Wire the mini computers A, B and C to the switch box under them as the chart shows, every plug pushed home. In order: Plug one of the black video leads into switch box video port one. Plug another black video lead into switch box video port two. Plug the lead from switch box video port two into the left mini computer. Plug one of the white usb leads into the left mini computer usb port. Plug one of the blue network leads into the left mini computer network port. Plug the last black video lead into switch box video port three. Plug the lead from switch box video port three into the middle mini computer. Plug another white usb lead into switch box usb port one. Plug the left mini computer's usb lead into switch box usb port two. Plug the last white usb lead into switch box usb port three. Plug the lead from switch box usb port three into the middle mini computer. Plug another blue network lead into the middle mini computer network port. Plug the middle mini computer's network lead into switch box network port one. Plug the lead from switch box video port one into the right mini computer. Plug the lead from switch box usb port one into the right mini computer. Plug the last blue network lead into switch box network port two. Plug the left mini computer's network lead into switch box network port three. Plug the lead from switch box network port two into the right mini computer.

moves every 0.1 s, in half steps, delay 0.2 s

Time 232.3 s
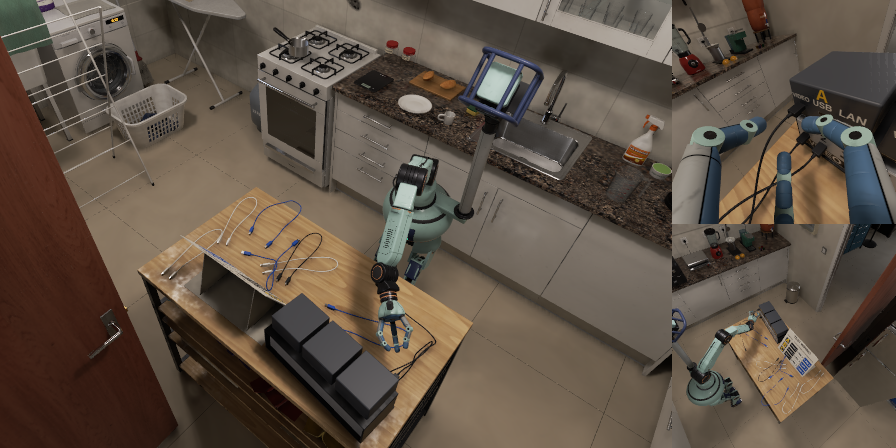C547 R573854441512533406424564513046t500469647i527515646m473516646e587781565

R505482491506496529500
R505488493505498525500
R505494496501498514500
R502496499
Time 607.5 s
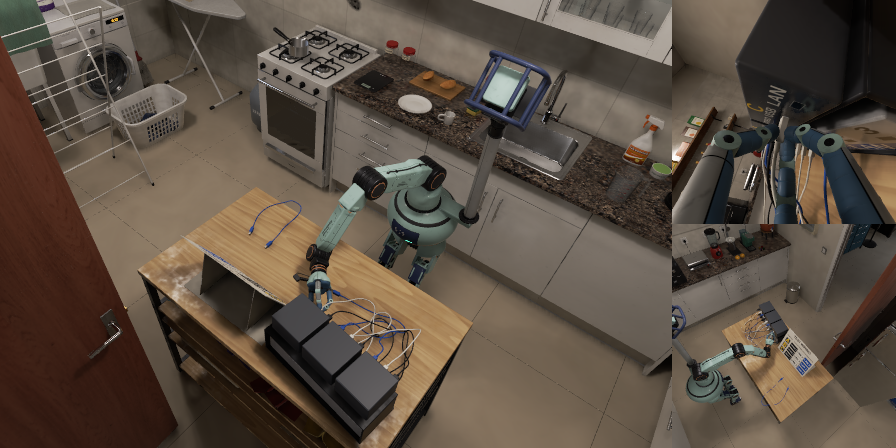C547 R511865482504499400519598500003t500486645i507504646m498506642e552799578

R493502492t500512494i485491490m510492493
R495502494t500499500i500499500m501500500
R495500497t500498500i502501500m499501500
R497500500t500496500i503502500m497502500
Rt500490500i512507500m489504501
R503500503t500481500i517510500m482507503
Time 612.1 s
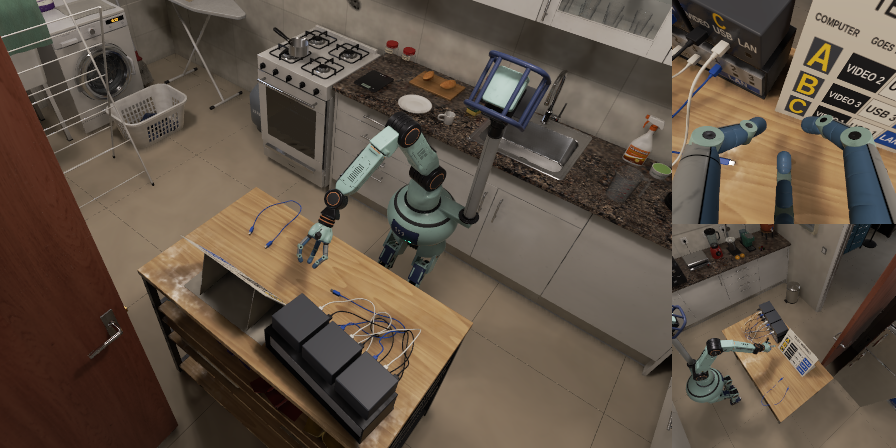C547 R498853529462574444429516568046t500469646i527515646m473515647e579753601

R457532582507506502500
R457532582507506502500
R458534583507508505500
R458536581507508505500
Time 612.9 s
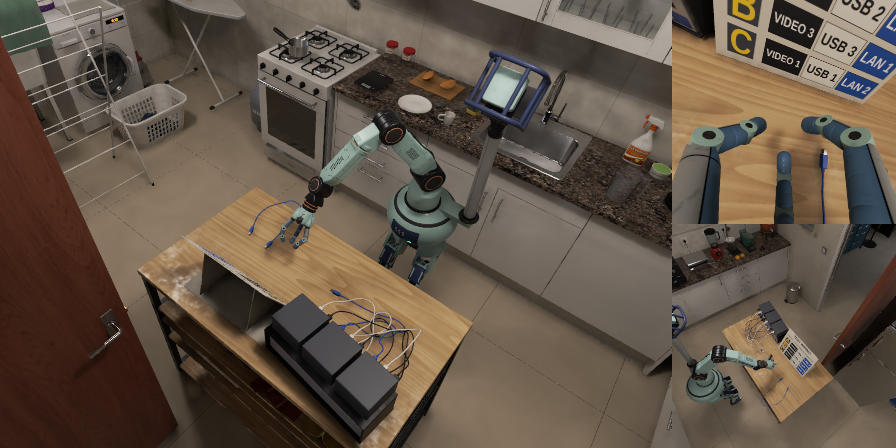C547 R479868565455577454435507575046t500469646i527515646m473515647e567758610

R460542576505506506500
R460544576505506503500
R464544568505506503500
R469544559505506503500
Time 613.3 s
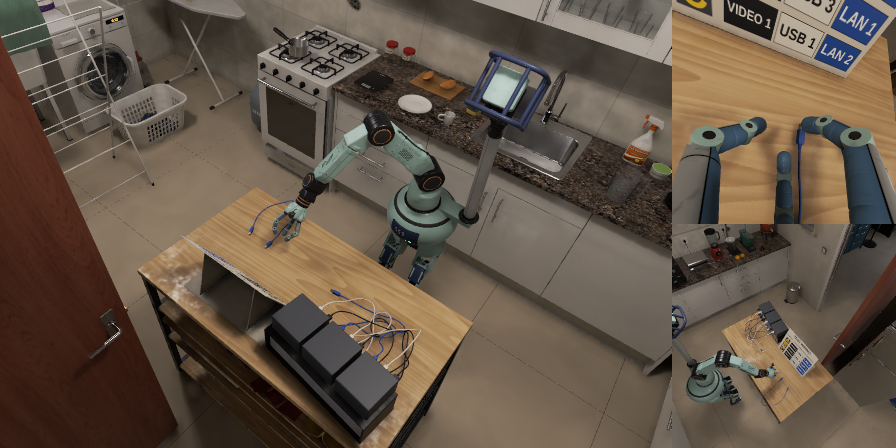C547 R470877582451577459438502579046t500469646i527515646m473515647e559763615

R480540541503506500500
R488532526
R494518511
hold
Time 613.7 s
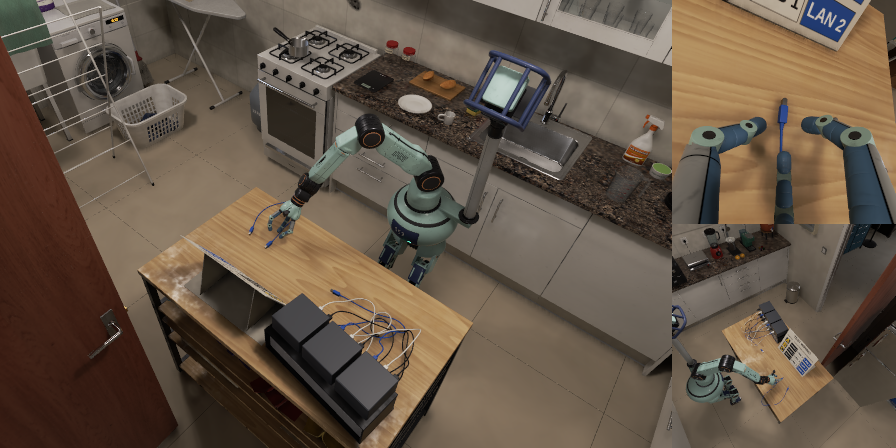C547 R464886593449577463441500581046t500469646i527515646m473515647e552769619

hold
hold
R481508484502496499500t500504500i496498500m505497500
R463516469502492499500
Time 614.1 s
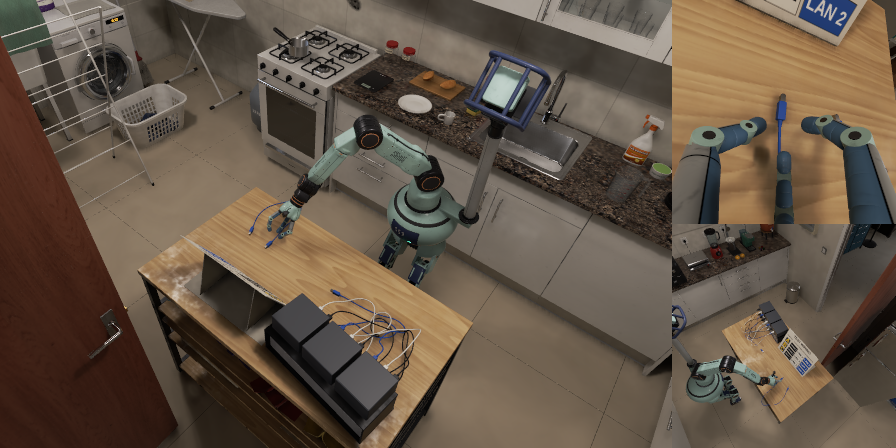C547 R464888594449577463441500581046t500469646i527515646m473515647e550771620

R465522469500492500500t500504501m505497500
R476522478t500504501i496498501m503498500
R487516490t500499500i499500500
R495514497t500506498i492495497m509495497
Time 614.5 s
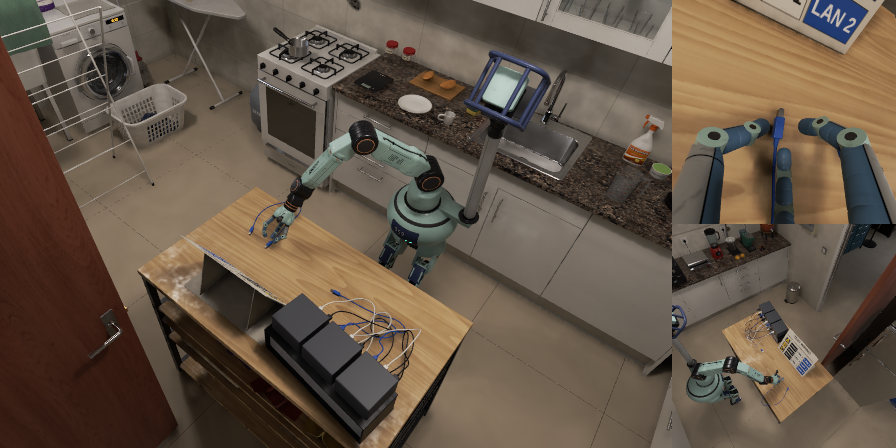C547 R457891589451578461438500578036t500474647i523513646m478513647e546776618

R499516498t500501500i499499500m501499500
R500518500t500506498i494496497m506497497
R500512500t500500501i502501501m497502501
Rm496502501
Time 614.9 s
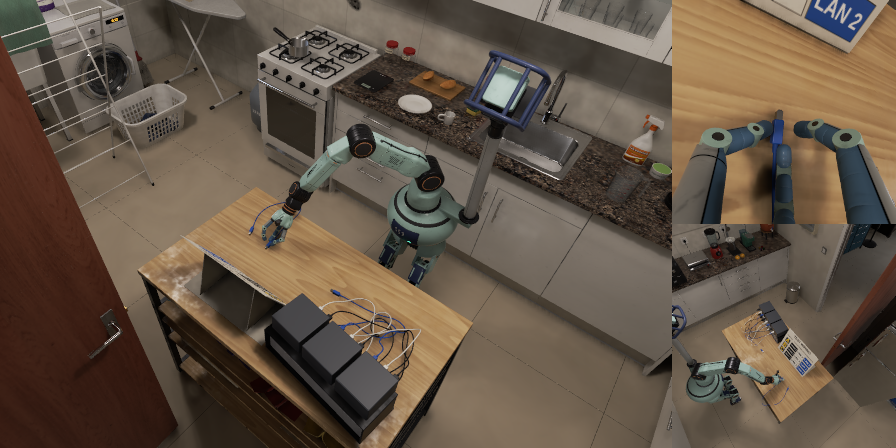C547 R456895588451578461438500578027t500477646i519511646m483510646e544780617

Rt500498501m494503503
Rm493503503
R500502500500498500500t500505500i497498501m499500503
R500506500t500505500m500499502
R498508501t500505500i496498500m501498501
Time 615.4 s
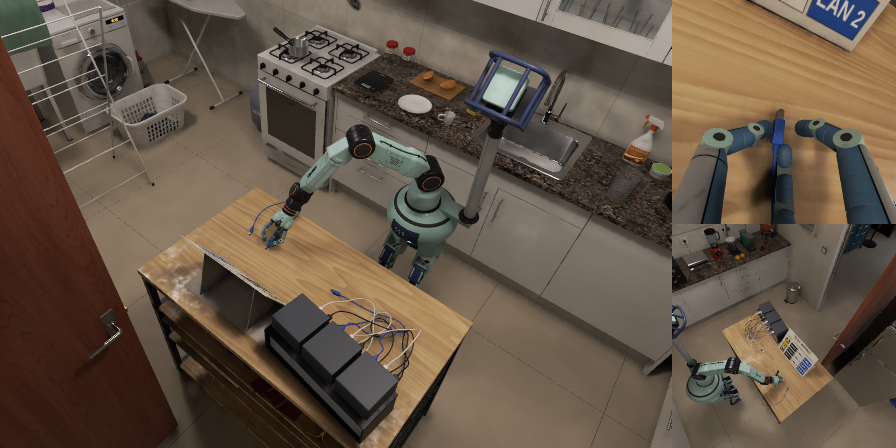C547 R456896588450578461438500578027t500477647i520511646m484510645e544781617

R499510498t500501500i495497500
R499512498i495497500m497500502
R499512498i495497500m495501502
R499512498i495497499m494501502
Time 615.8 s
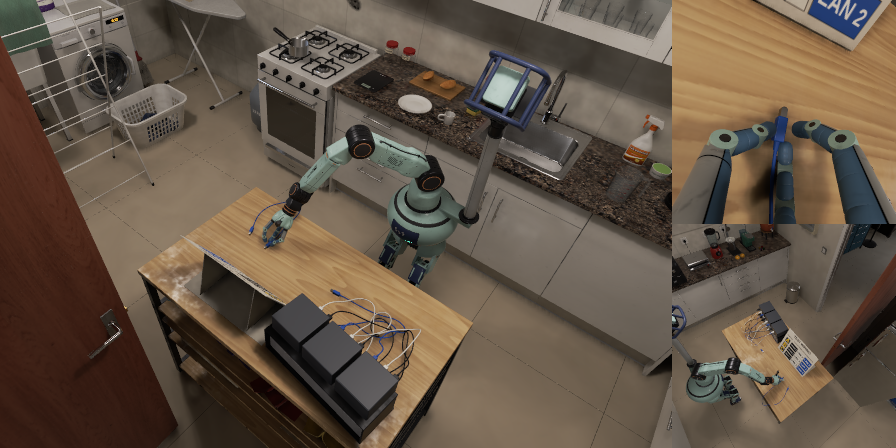C547 R457896588451578461437499578018t500481647i516509647m489508645e543781617

Ri495497499
Ri495497500
Rt500506497i494496496m499497500
Rt500516493i483490488m510491493
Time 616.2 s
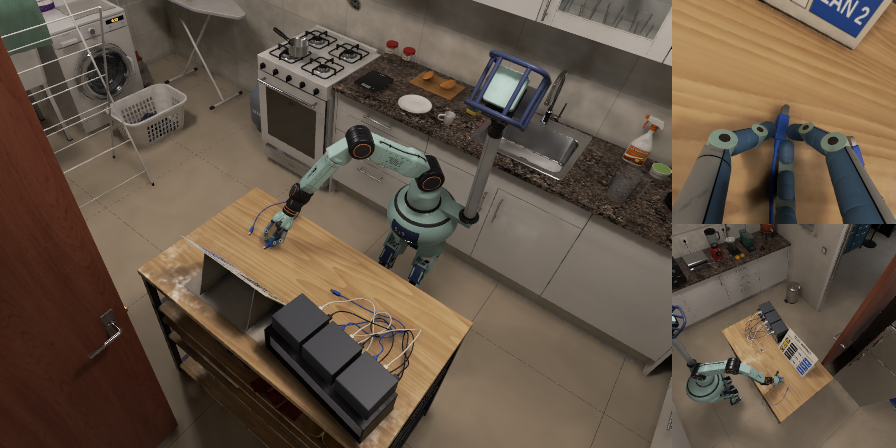C547 R457897588451578461437499578013t500481647i510506647m492508644e543781617

Rt500523487i474485478m520485484
Rt500524486i474484477m520485483
Ri477483480m518485485
Rt500523487
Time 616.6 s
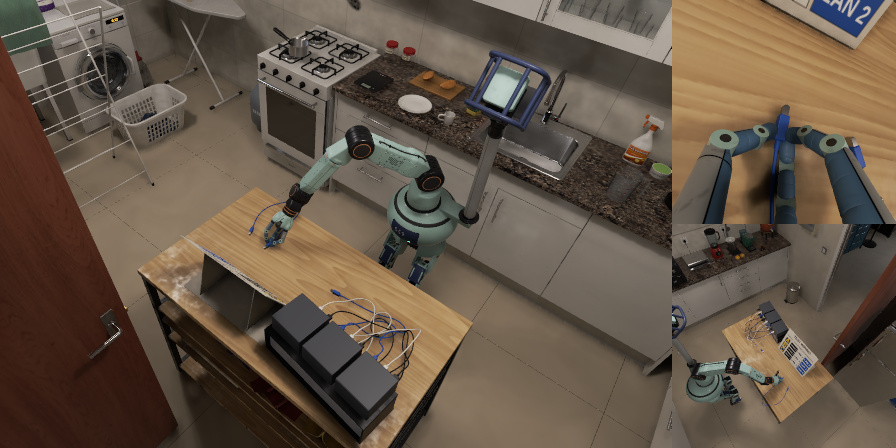C547 R457898588451578461437499578007t500483646i506506645m495507642e543782617

R499498498
R499488498
R497468500t500521489i480484483m515486488
R501456502t500516492i486487489m510488493
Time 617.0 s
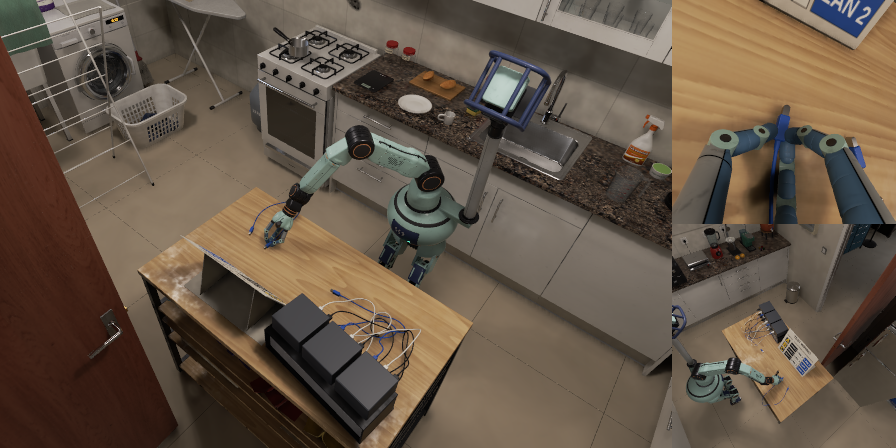C547 R457897588451578461437499578007t500484646i506506645m495507642e543782617

R501468502m510490493
Rt500517491i486486488m510490492
hold
hold
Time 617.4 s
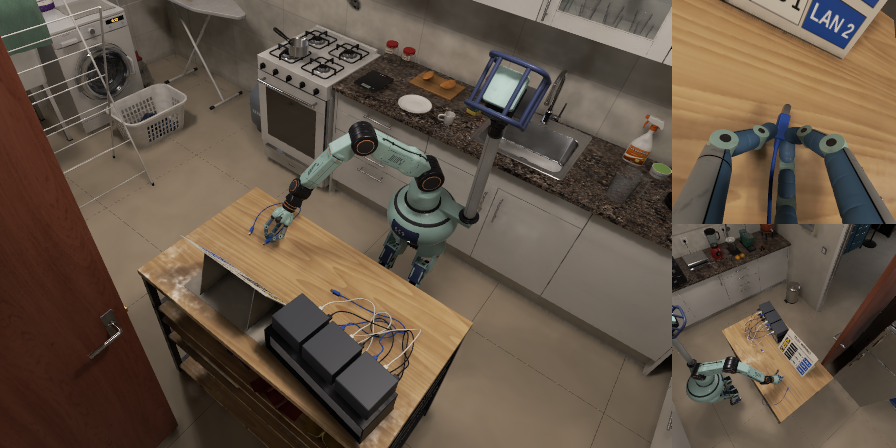C547 R457890588451577461437499578007t500483646i506506645m496507642e546777618

R500488500501500502500
R502474499500500503500
R503462500498500504500
R501452502500500506500
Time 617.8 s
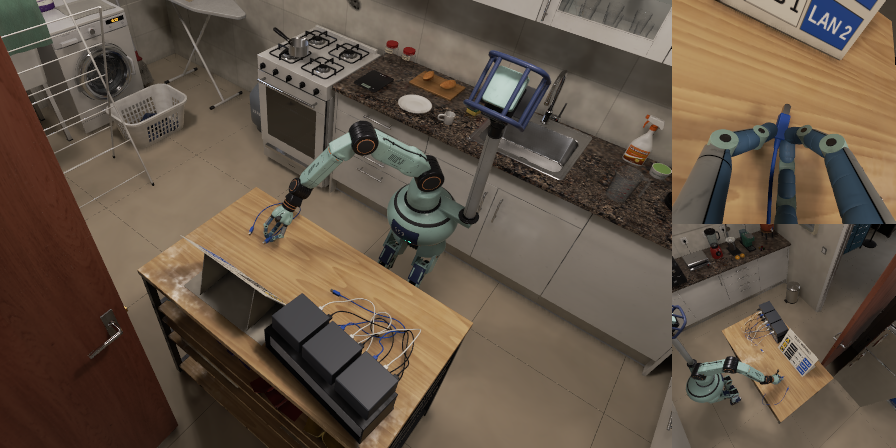C547 R456889588450577461437499578007t500483646i506505645m496507642e546777618

R501448502498502507500i486485488
R500448500498502507500
R500438500497502508500
R503426500495502507500
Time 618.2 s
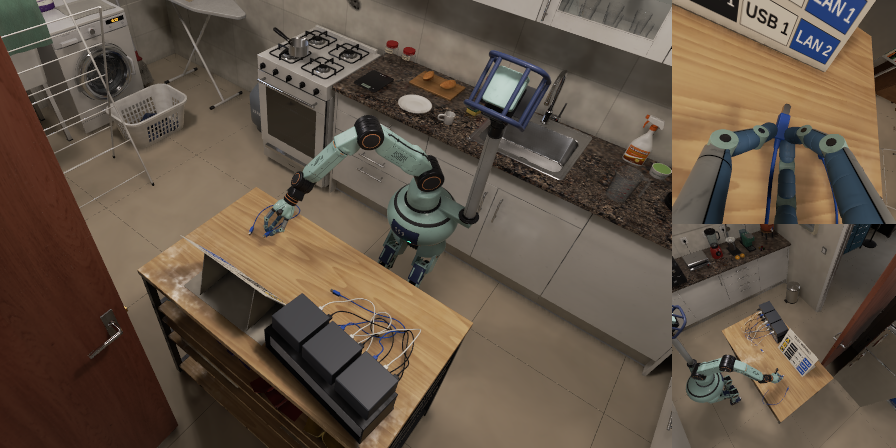C547 R457878588446574460438497578007t500483646i507505645m496507642e551771618

R504410502494502508500t499518491i487485489
R504402502492502509500
R504398499491504511500
R504396499488504510500
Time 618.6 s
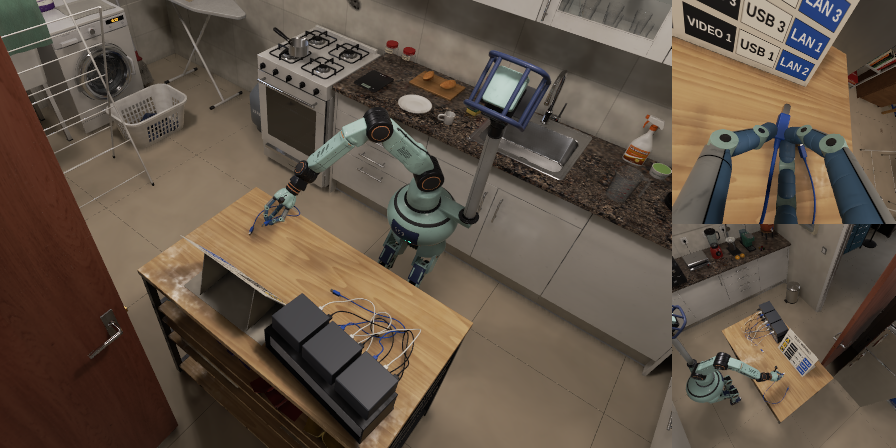C547 R457861588441569458439496579007t500483646i507505645m496507642e559762619

R504400502487504509500
R504398502484506509500i488484488
R504398502480506507500
R507400502478506505500
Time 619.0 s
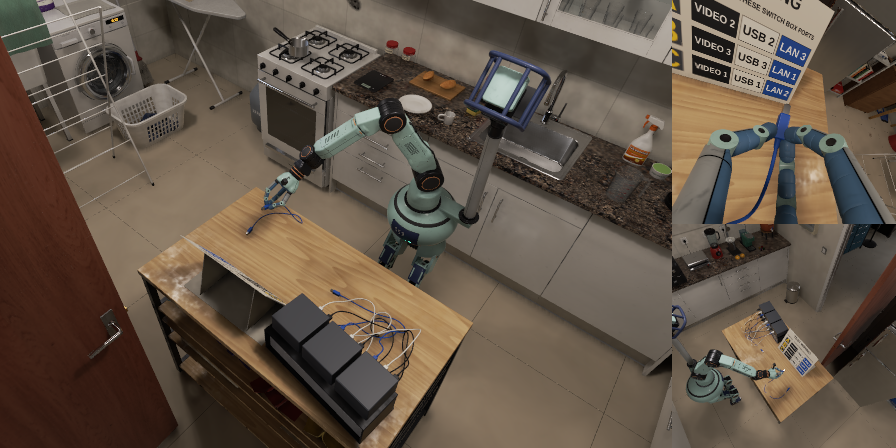C547 R457838588435561454442499582007t500483646i507505645m496507642e570753621

R507400502477506504500
R507400502473504502500
R507404502472504501500
R508404503469504498500
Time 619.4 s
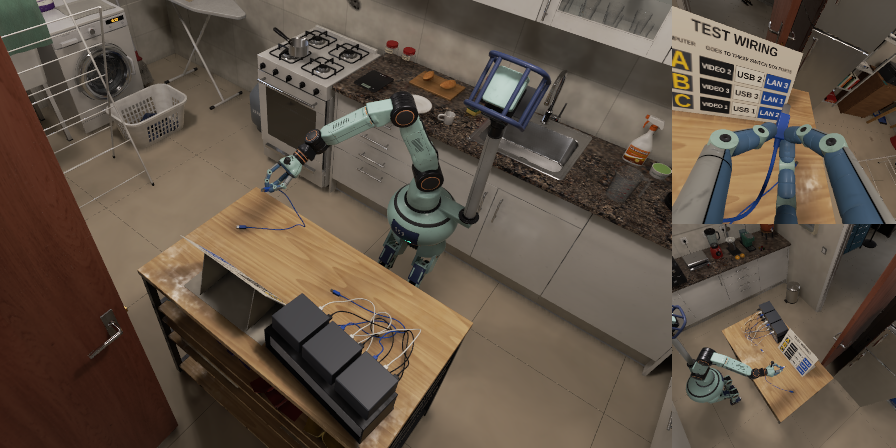C547 R459816588430550449446511584007t500483646i507505645m496507642e580747623

R508408503469504495500t499519490i488484489
R508412503469504495500
R508416503467502492500
R508416503465500490500
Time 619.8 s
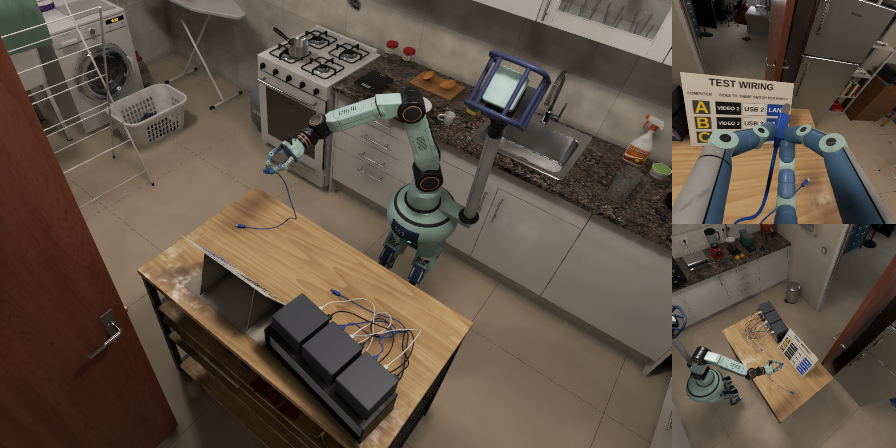C547 R460797589429540442449529581007t500483646i507505645m496507642e587744625

R508424503467500489500
R510426502465498487500t499519490i489483489
R510430502467496486500
R508434503467496483500
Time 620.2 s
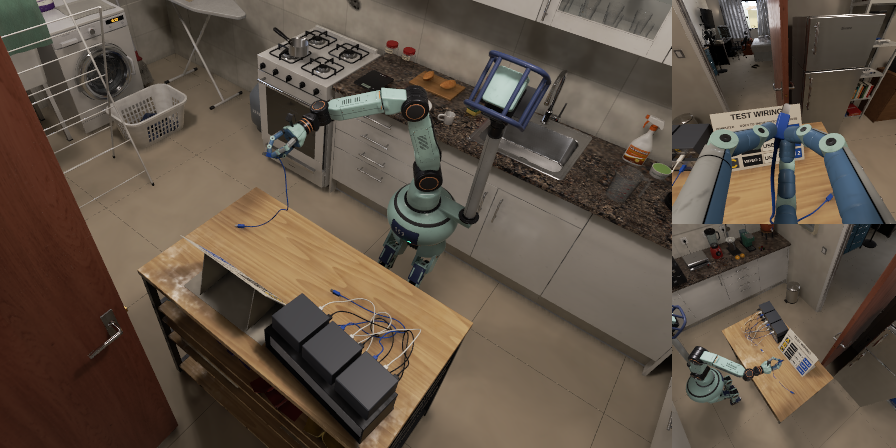C547 R462777589431528433454555570007t500483646i507505645m496507642e590742627

R510438505467494483500
R511442504469492482500
R510444502472490479500t499519490
R510448502473490478500t499519490i489483490
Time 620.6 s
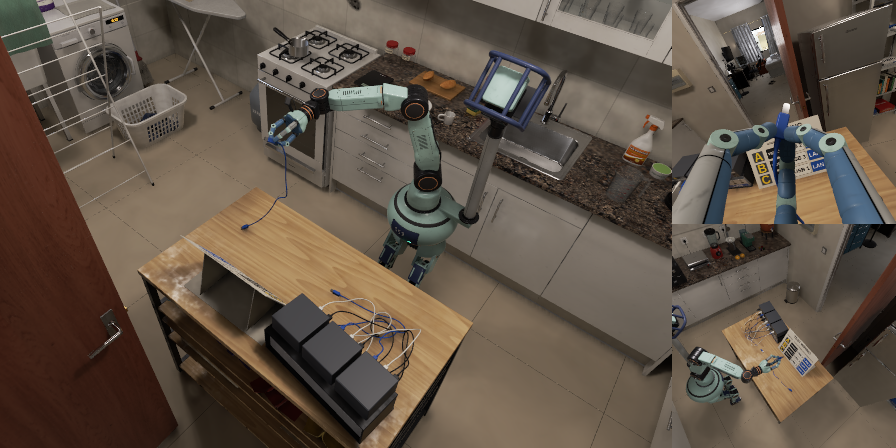C547 R464762590437518425460575552007t500482646i507504645m496507642e590742628

R511452504473490478500t499519490
R511452504473488478500t499521488i488483488m510489491
R511454504478486477500t499519490i489483489m509490493
R512458505479486476500i479489485m510489492
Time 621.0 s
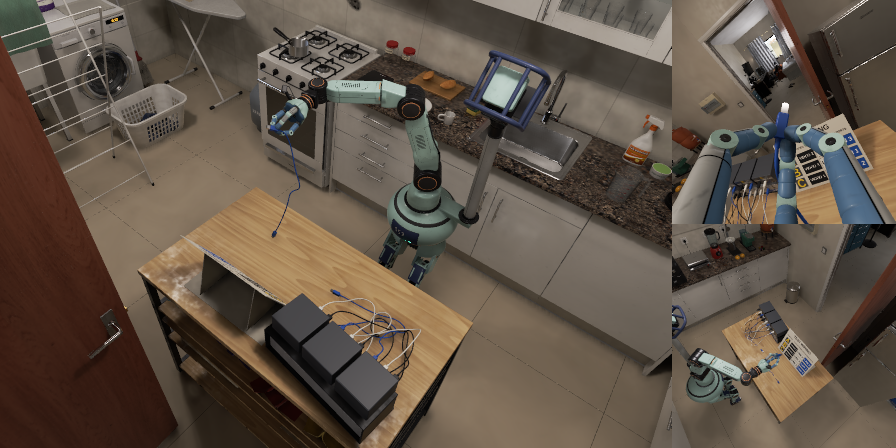C547 R467751590445512417471590532007t500482646i508504646m497507641e588743630

R512458505481486474500t500518491i480490486m509490493
R514458504481484474500
R517462504482484473500
R518466506486484475500
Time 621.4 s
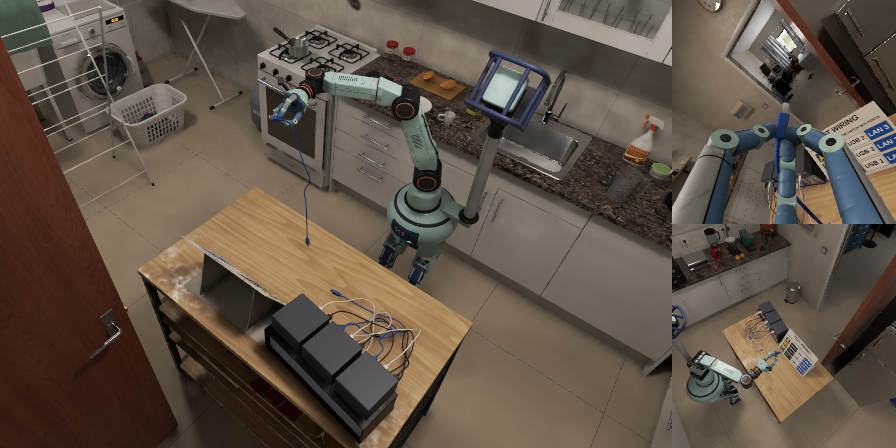C547 R470741591456508410486598516007t500483646i507505645m497507642e584744632

R520470504489486478500
R520472504490488479500
R517476504491490484500
R514480504493490485500
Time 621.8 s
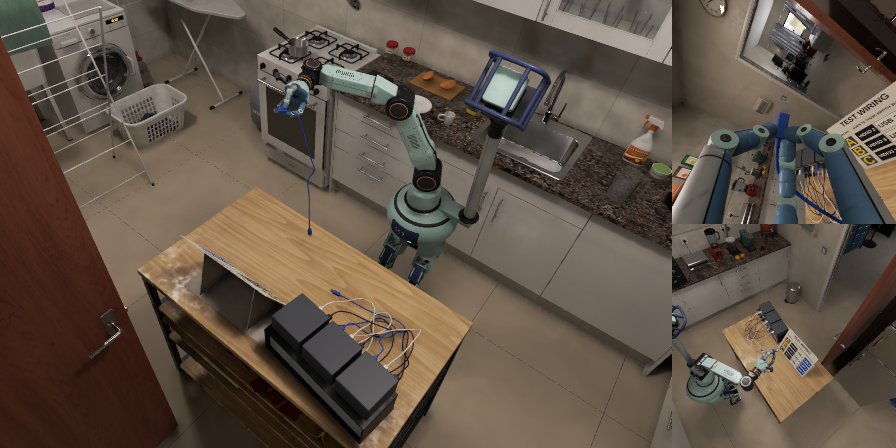C547 R474733592467506406504600505007t500483646i507505645m497507642e579747634

R511484504495490485500
R510486502497492487500
R513490502498494491500
R514492501498496494500
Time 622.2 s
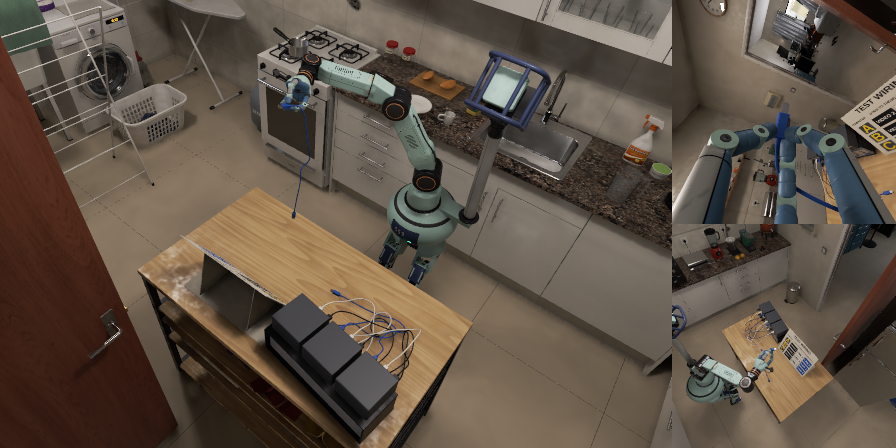C547 R477729593475505403515599501007t500483646i507505645m497507642e576748636

hold
R503498500
hold
hold
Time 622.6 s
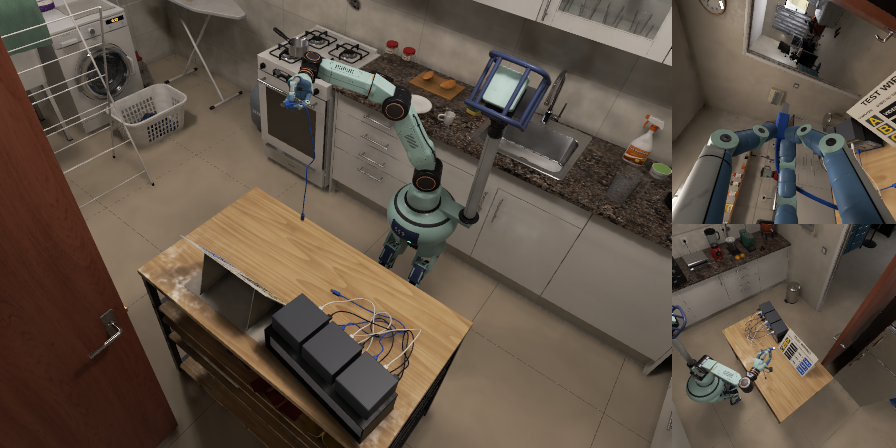C547 R479728593477505403519598500007t500483646i507505645m497507642e576748636

hold
hold
hold
hold
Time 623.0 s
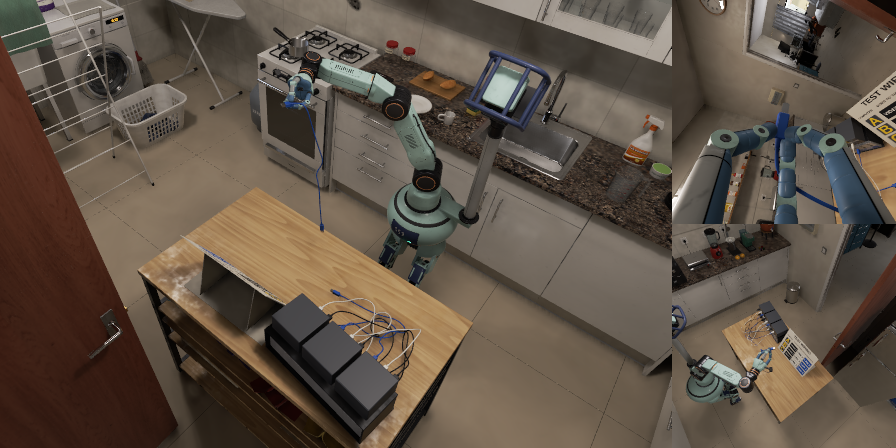C547 R479728593477505403519598500007t500483646i507505645m497507642e576748636

hold
hold
hold
hold
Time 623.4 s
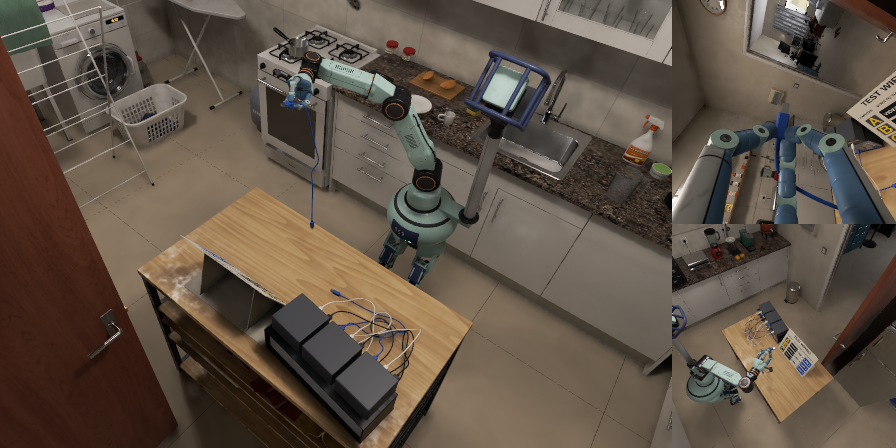C547 R479728593477505403518598500007t500483646i507505645m497507642e576748636

hold
hold
hold
hold
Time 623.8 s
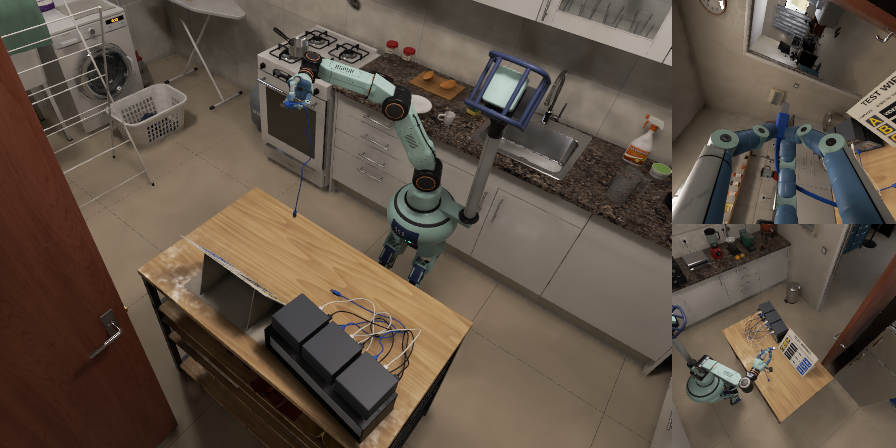C547 R479728593477505403518598500007t500483646i507505645m497507642e576748636

hold
hold
hold
hold
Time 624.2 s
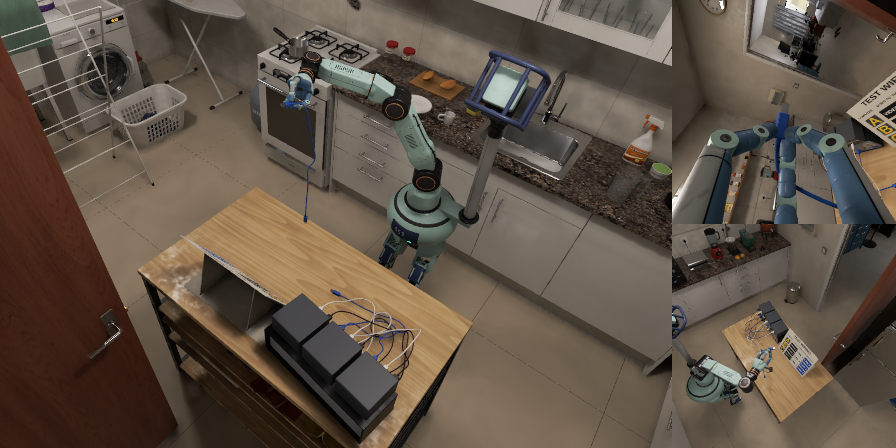C547 R479728593477505403518598500007t500483646i507505645m497507642e576748636

hold
hold
hold
hold
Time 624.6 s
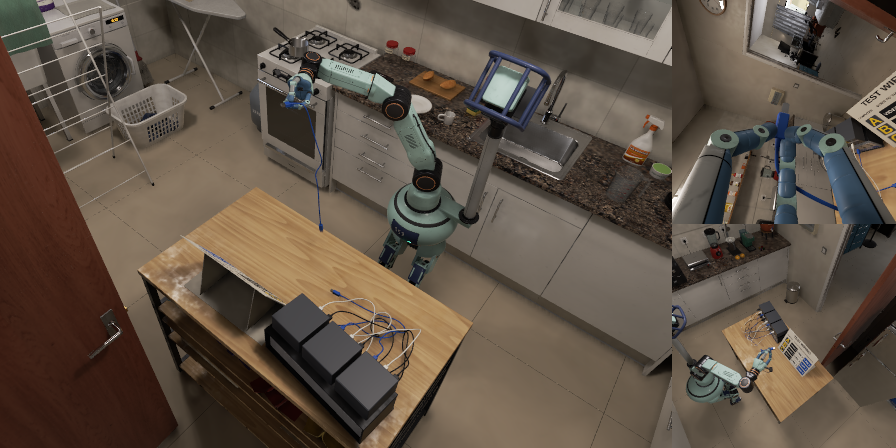C547 R479728593477505403518598500007t500483646i507505645m497507642e576748636

hold
hold
hold
hold
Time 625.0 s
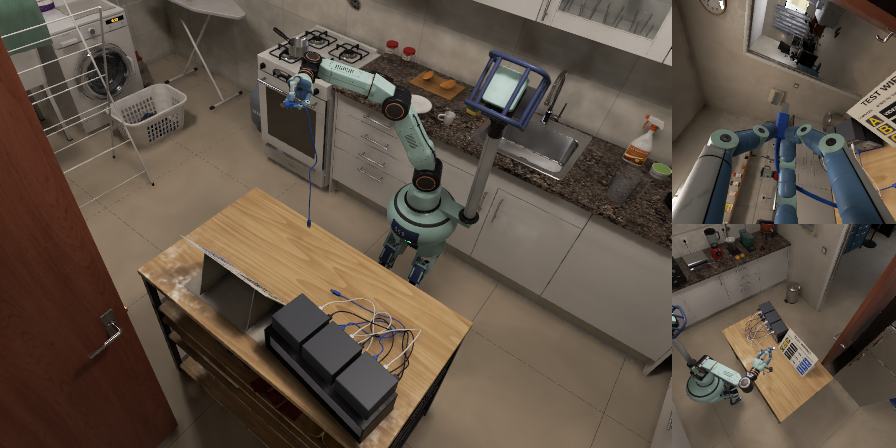C547 R479728593477505403518598500007t500483646i507505645m497507642e576748636

hold
hold
hold
hold
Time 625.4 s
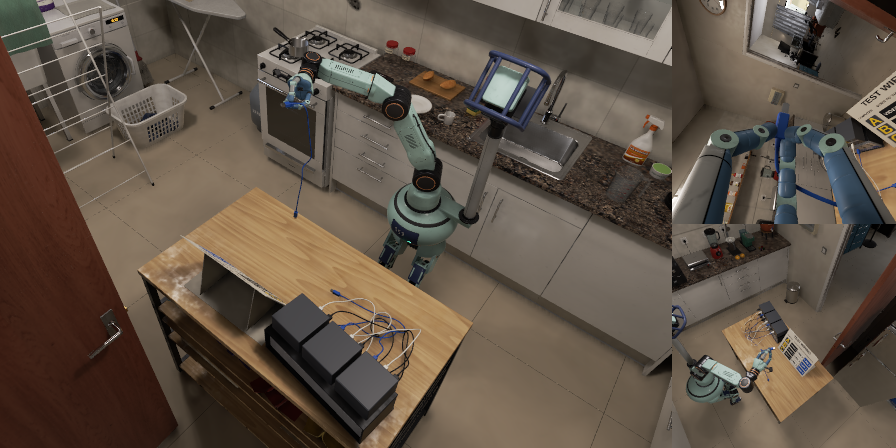C547 R479728593477505403518598500007t500483646i507505645m497507642e576748636

hold
hold
hold
hold
